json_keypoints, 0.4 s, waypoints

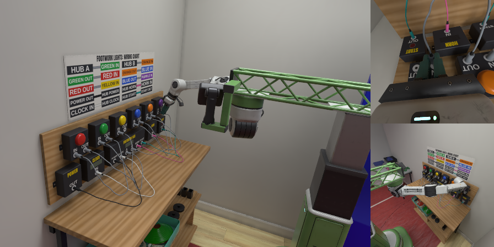R 912 -367 257, 42 0 -91, -1 100 0, 14. Base. Camera 210 1095 753, 32 -89 -33, -92 -37 9
{"arm": {"points": [861.3, -366.8, 365.4, 912.5, -383.5, 256.8, 912.1, -349.9, 256.7]}, "base": [0.0, 0.0, 0.000]}

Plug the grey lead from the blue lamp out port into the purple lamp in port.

{"arm": {"points": [881.9, -366.4, 365.9, 933.0, -375.1, 257.2, 932.6, -355.1, 257.3]}, "base": [0.0, -0.2, 0.000]}
